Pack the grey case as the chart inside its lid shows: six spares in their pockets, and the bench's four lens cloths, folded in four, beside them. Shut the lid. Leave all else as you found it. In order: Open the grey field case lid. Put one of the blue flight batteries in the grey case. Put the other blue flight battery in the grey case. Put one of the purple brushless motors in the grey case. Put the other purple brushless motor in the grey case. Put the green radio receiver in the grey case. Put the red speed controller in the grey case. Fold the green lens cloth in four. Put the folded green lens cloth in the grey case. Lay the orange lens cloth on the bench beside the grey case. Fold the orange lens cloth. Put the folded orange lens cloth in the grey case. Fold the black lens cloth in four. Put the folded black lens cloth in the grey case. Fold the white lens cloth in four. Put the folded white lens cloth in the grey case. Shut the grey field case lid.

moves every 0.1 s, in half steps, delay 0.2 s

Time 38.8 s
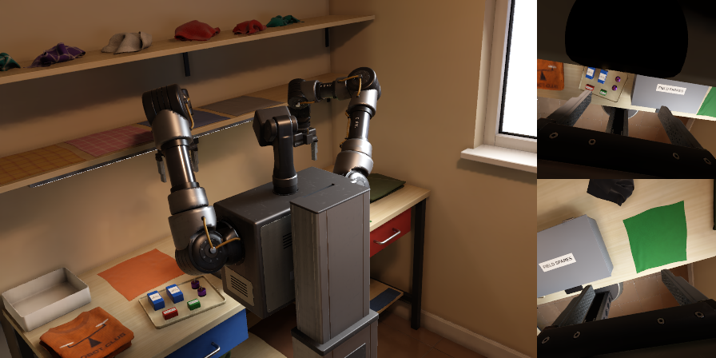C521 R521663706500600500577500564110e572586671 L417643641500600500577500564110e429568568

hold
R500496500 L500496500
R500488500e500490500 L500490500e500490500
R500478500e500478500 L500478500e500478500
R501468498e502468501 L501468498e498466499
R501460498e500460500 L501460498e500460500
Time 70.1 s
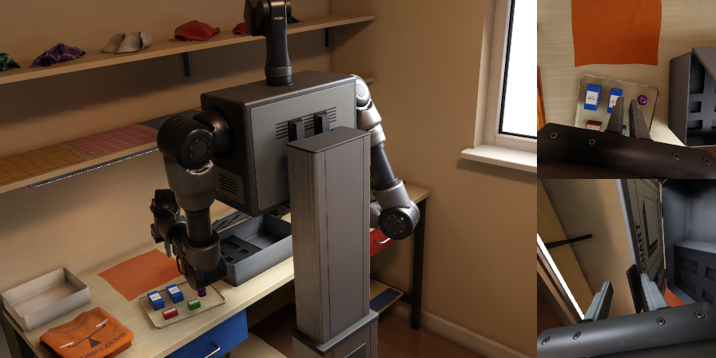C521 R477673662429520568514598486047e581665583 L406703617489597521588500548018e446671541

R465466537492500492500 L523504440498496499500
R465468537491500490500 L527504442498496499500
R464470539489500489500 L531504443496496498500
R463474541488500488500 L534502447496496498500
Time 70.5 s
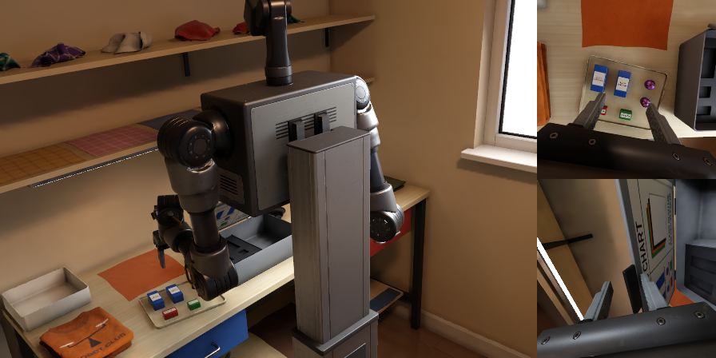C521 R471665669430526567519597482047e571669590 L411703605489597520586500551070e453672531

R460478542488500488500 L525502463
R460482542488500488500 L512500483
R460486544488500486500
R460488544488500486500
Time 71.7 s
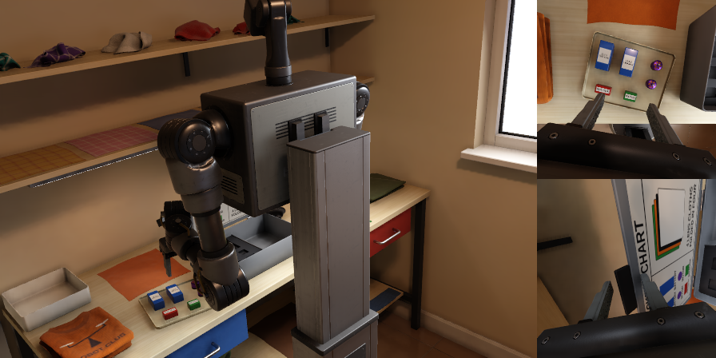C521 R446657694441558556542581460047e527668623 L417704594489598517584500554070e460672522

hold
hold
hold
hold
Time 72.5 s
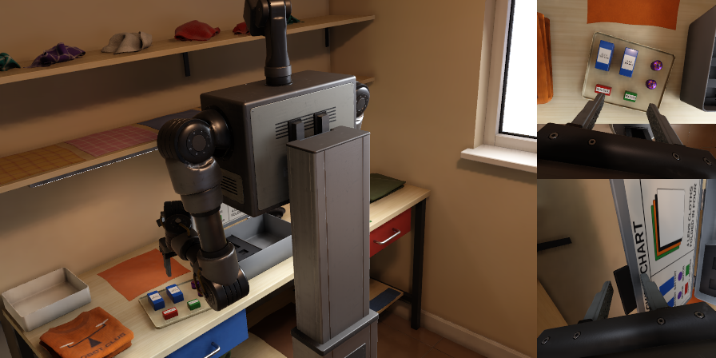C521 R446657695441559556542581459047e526668622 L417704594489598517584500554070e460672522

hold
R492502508499500497500
R485502515496500494500
R481502520494500493500
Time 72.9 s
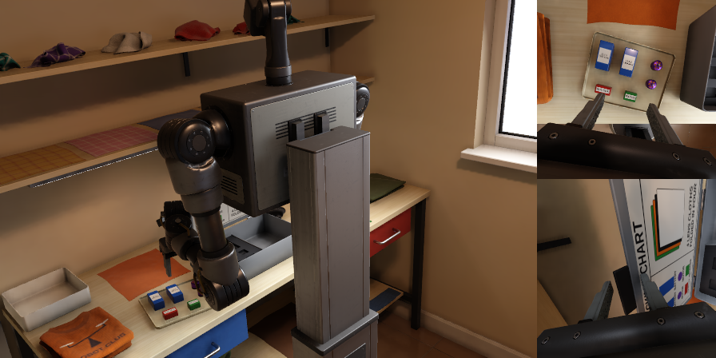C521 R446657695441559556542581459047e525668622 L417704594489598517584500554070e460672522

R481504520494500493500
R481506518493500495500
R487504514495500496500
R493502506
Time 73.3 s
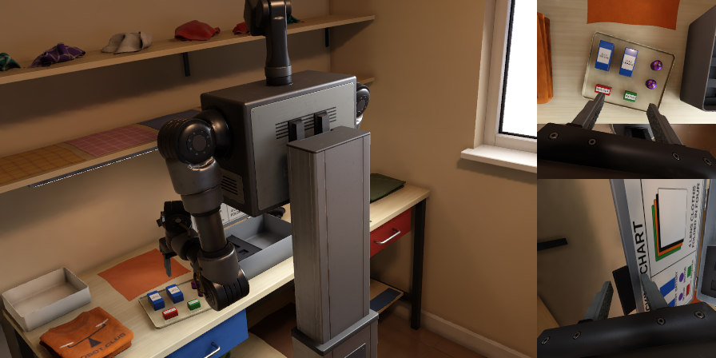C521 R443658698444563554546578457047e522666628 L417704594489598517584500554070e460672522

hold
hold
hold
hold
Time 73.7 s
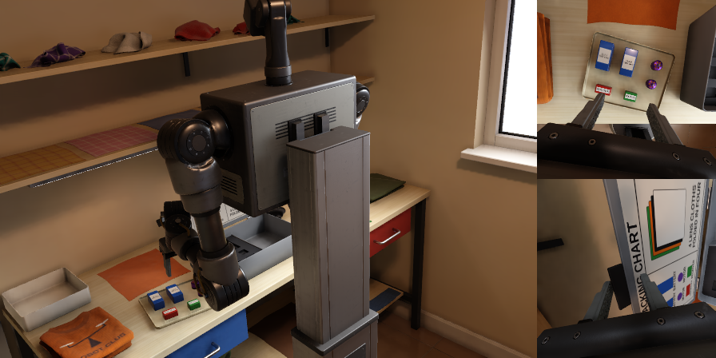C521 R441658700445565552547576455047e519665629 L417704594489598517584500554070e460672522

hold
R503498499
hold
hold
R500500500
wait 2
R496504505497500497500
R492506508494500493500
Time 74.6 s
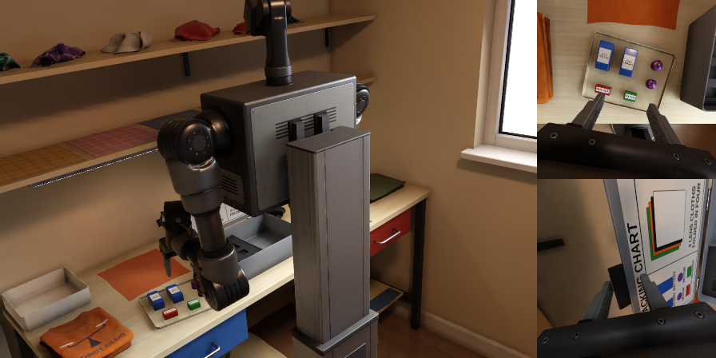C521 R441658700445565552547576455047e519665629 L417704594489598517584500554070e460672522

R492508509494500493500
R492510509495500496500
hold
hold
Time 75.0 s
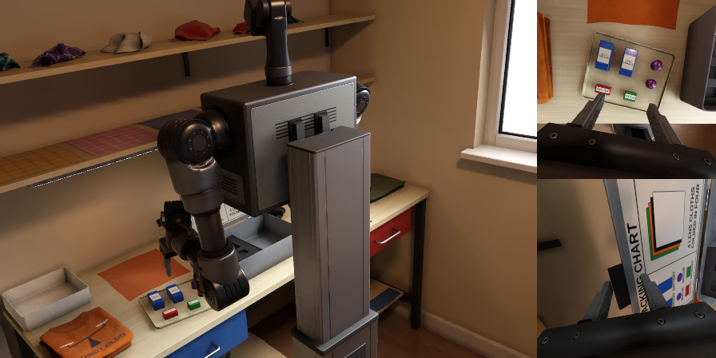C521 R440659701447568551549573453047e518663632 L417703594489598517584500554070e460672522

R501506498
hold
hold
hold
Re512502507
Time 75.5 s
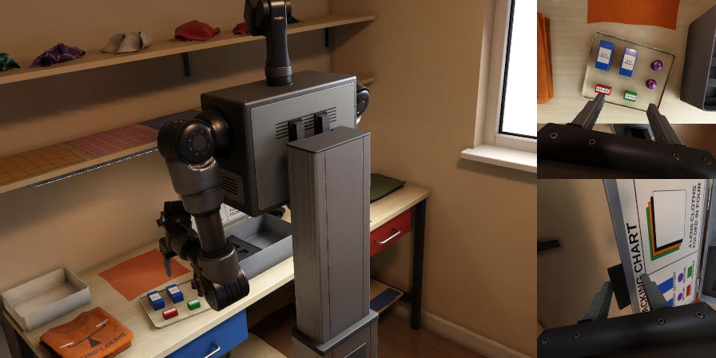C521 R439659702447568551549573453048e516663632 L417703594489598517584500554070e460672522

hold
Re517502512
Re517502512
hold
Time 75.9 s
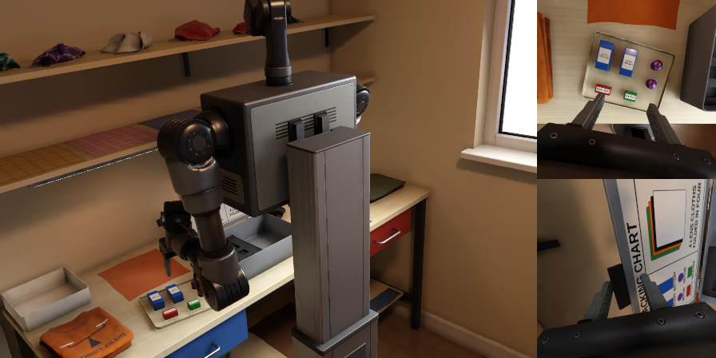C521 R439659702447568551549573453047e518663633 L417704594489598517584500554070e460672522

R502504501e509498510
R495500507500500500500e508496512
R490496513505500504500
R492488509513500514500
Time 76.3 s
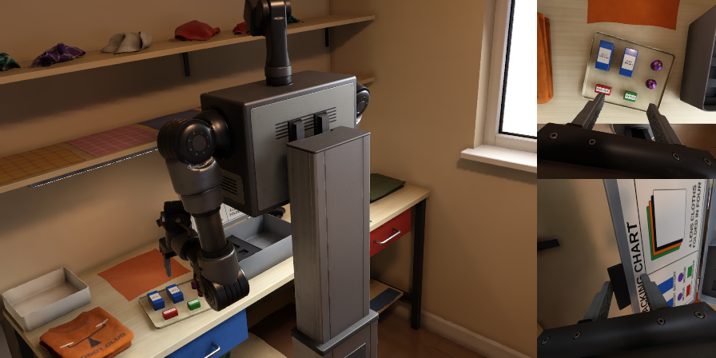C521 R439659702447569550549573453047e520663635 L417703594489598517584500554070e460672522

R499484502520500519500
R505482493521500522500
R512482488519500521500
R534488462512500514500
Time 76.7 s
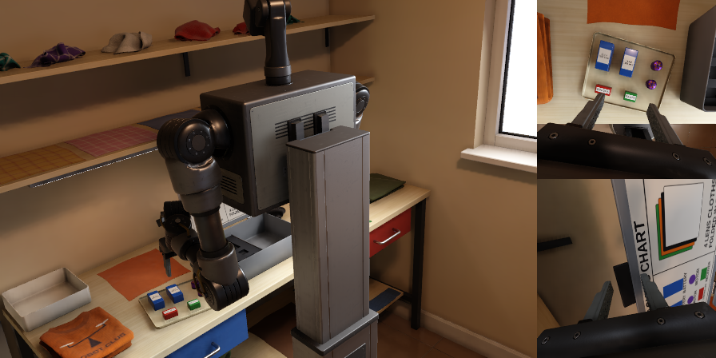C521 R438657704441558557542582460047e526664637 L417704594489598517584500554070e460672522

R557492437505498504500e578516485
R562496437504494495500
R553498451508488491500
R545502467510484487500e557502498
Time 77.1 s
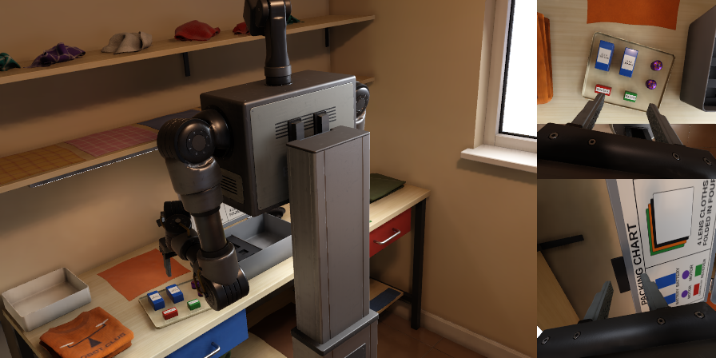C521 R446654695436549560535587467047e540667636 L417704594489598517584500554070e460672522

R539504475512480483500e557492520
R538508483513478479500e558476548
R541514485513476479500e556462567
R546518489511474479500e555454580
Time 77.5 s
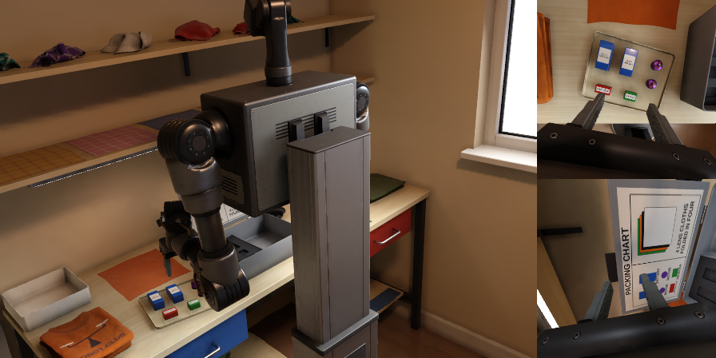C521 R455654688434550556548585479047e553667637 L417703594489598517584500554070e460672522

R548520494512474477500e556448578
R550524500513476475500e559448566
R549524501515474476500e562452553
R550524506514474478500e560458537
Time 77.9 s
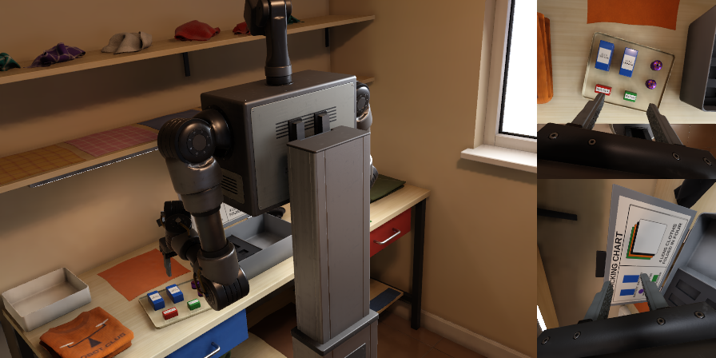C521 R465657686433555550562578497047e565659650 L417703594489598517584500554070e460672522

R553524509514474478500e560462523 L500500500
R554524510514474478500e558466512
R554524512514474478500
R555526513514474478500
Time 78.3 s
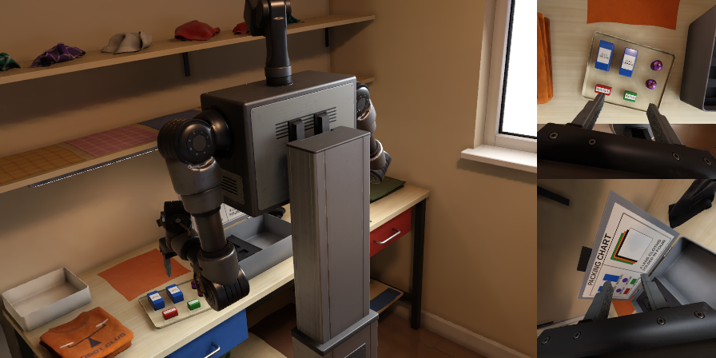C521 R476662688434561544573566518047e578650658 L417704594489598517584500554070e460672522

R557526514513476479500
R561528515514476478500
R561528515514476478500
R563530516510478476500
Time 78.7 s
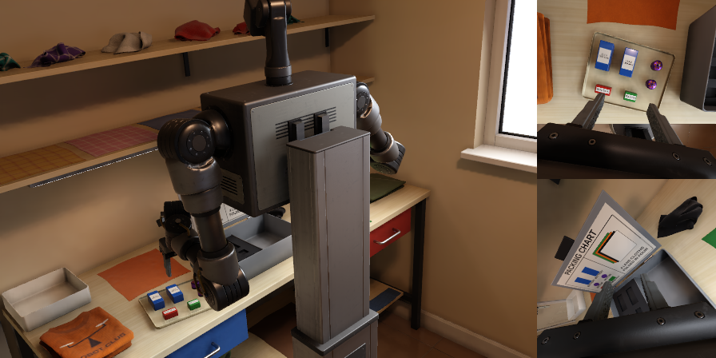C521 R487668690436567538577552538047e590644658 L417704594489598517584500554070e460672522

R568532518508482471500
R575536523505486467500
R581542528503488467500
R586548532503490467500
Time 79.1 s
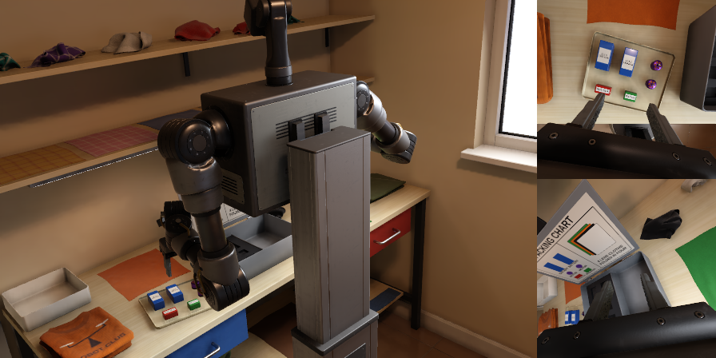C521 R501674694444576534578534553047e600636659 L417704594489598517584500554070e460672522

R591550537504490465500
R594550540504488465500
R595550543503488467500
R572538531502492475500
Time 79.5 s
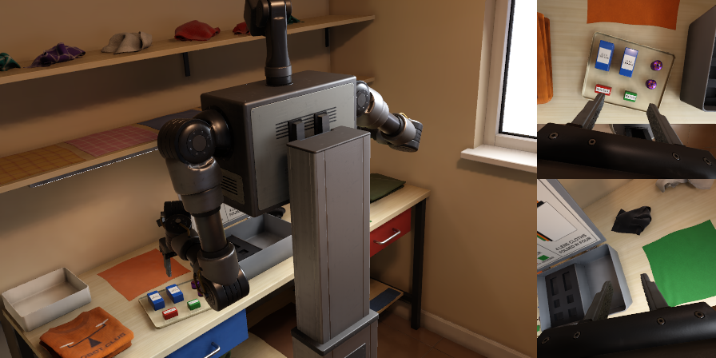C521 R519684702461586533579512560047e605627662 L417704594489598517584500554070e460672522

R535518515
hold
hold
hold
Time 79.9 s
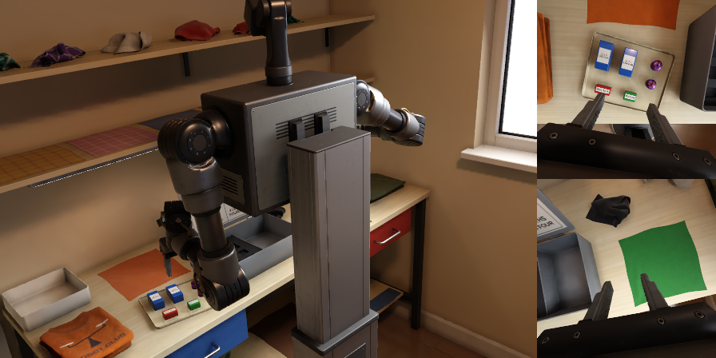C521 R531691707472590532577501564047e608623662 L417704594489598517584500554070e460672522

hold
hold
R498500499
hold
hold
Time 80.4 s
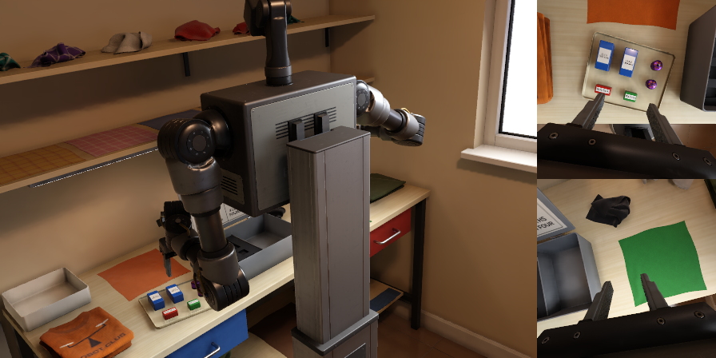C521 R531690707472590533577501564047e608623662 L417704594489598517584500554070e460672522

hold
hold
L499500497500498500500 B500500499
R503500499 B500500497
R507500499500502500500 L500500496 B500500494
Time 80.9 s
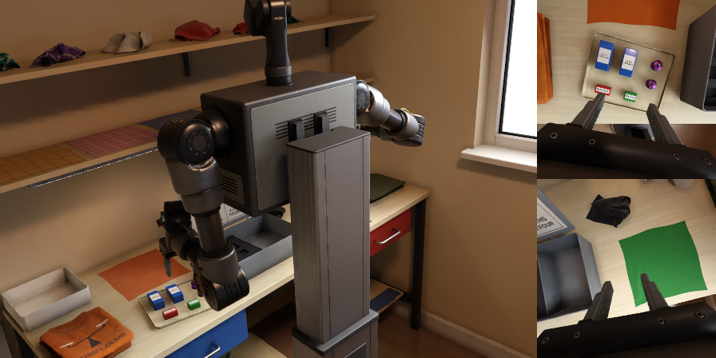C521 R531690707472590533577501564047e608623662 L417704594489598517584500554070e460672522

R512500498 L498500495 B500500491
R514500497500502500500 L497500492500498500500 B500500489
R514500497500502500500 L495500491500496500500 B500500487
R510498498 L492500488500496500500 B500500486
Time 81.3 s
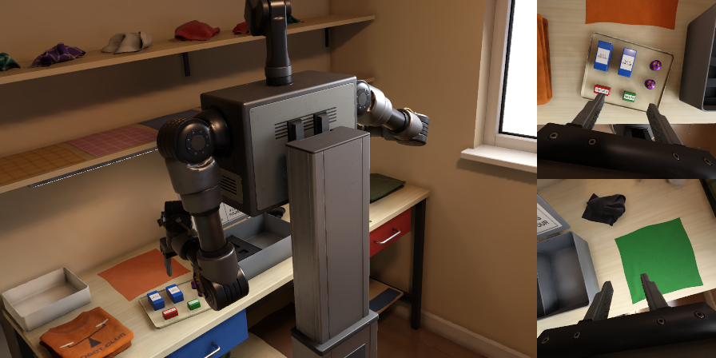C521 R536691706473590533579501561047e611622660 L417704595489598518585500553070e459672522

R508498497500502500500 L492500483500494500500 B500500484
R508500497 L491500481500494500500 B500500482
R510500498500502500500 L489500480500494500500 B500500481
R510500498 L488500477500494500500 B500500480
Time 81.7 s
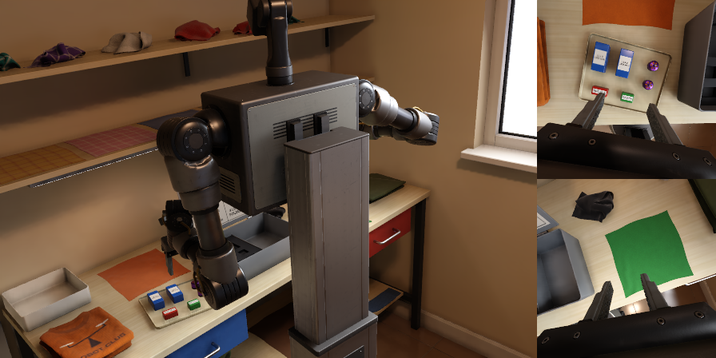C521 R545690704475590535582501557047e617621655 L418704597490598518585500552070e459672523

R507500499500502500500 L489500476500492500500 B500500479
R505500498 L487500475500492500500 B500500477
R505500498 L486500472500492500500 B500500477
R505500498 L484500471500490500500 B500500476
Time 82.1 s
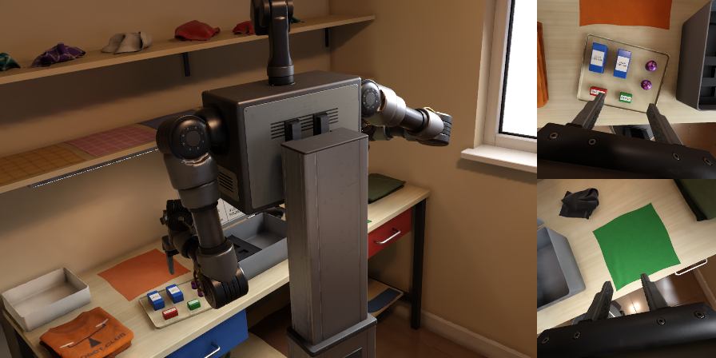C521 R556691701478590537586501550047e625619647 L419704598490598518586500551070e459672523

L485498470499490502500 B500500476
L485500470499490502500 B500500476
L483500469500490500500 B500500477
L481500468500490500500 B500500477
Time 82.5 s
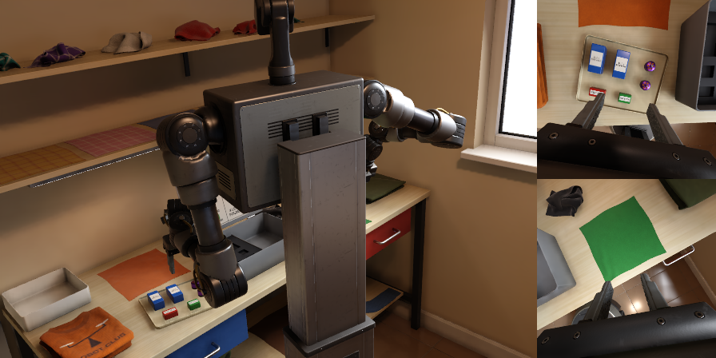C521 R568691697481590538590501544047e633619638 L419704598490598518586500550070e459671523

R497498501 L485500470500492500500 B500500478
L485500470500492500500 B500500479
R496500500 L484500471500490500500 B500500480
R495500502 L484500471500490500500 B500500481
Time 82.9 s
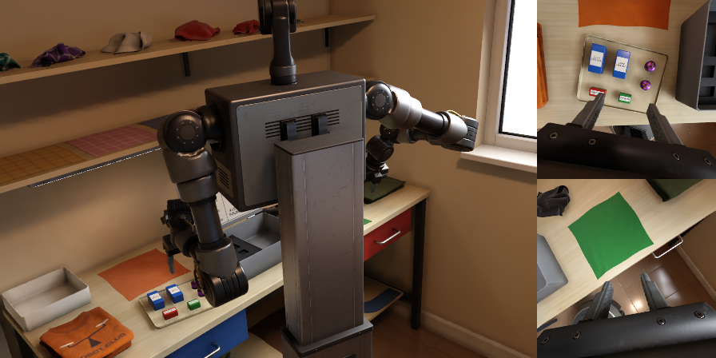C521 R578690693483590539593501538047e638619630 L419704598490598518587500550070e459670522

R495500502 L485500474500492500500e514494488 B500500483
R494500504 L486500477500492500500e514494488 B500500485
R492500503500498500500 L488500477499492502500e512494488 B500500486
R491500505 L489500480499494502500e509496489 B500500488
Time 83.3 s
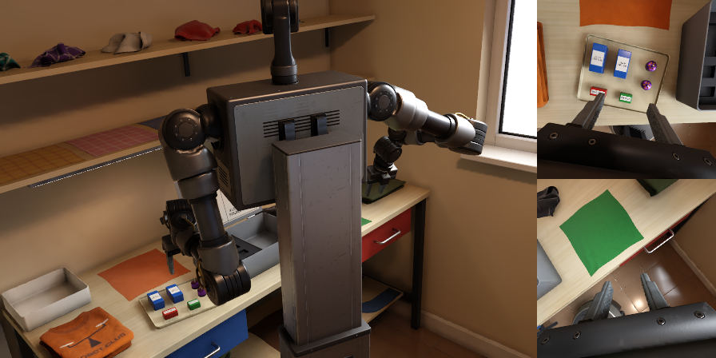C521 R585690689486590540595501532047e642619623 L419704597490598518586500551070e461669522

R492500503500498500500 L491500481500496500500e507496490 B500500490
R491500505 L492500483500496500500e507498490 B500500492
R490500504500498500500 L493500486500496500500e506498492 B500500494
R489500506 L493500491500496500500
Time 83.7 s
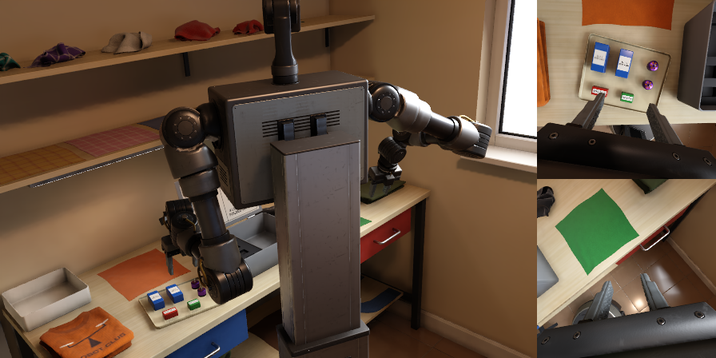C521 R588690688487590540595501530047e644621619 L418704596489598518586500552070e462668522

R489500506501498498500 L493500491500496500500
R491498507500498500500 L494500493
R492500503500498500500 L498500495
R495500502 L499500497
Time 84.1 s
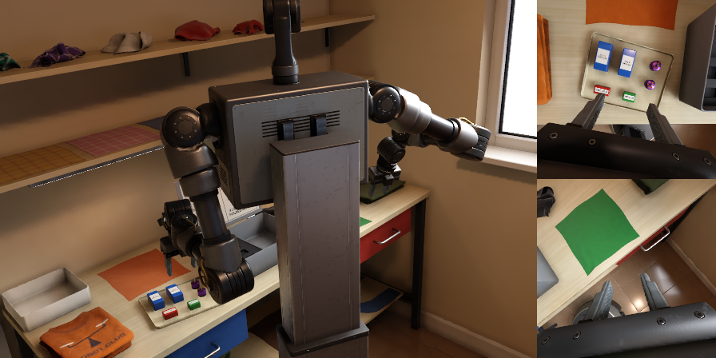C521 R587690688487590541595500531047e643622619 L417704595489598518585500553070e463668521

hold
hold
L485526520493500495478
L470554539486502492500
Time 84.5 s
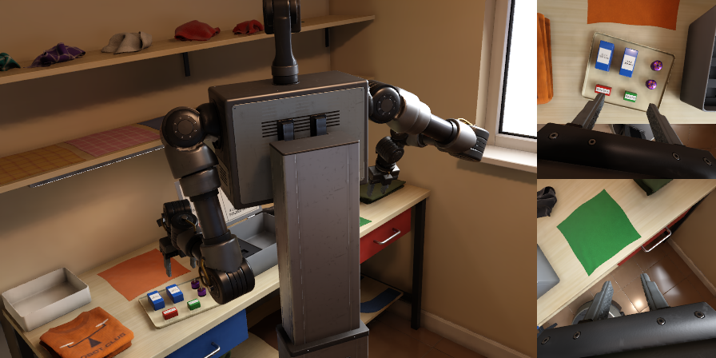C521 R586690689486590540595500531047e642623620 L417704594489598518584500554070e463668521

L461566551484504491500
L459566550482502490500
L462564549482502490500
L463558545484502491500
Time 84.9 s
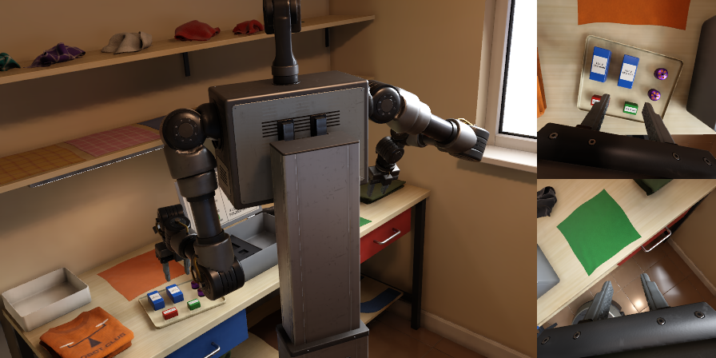C521 R586690689486590540595500531047e642623620 L411714602495599509585500552049e456671531

L477536527
L491512511
hold
L503498499500500500500
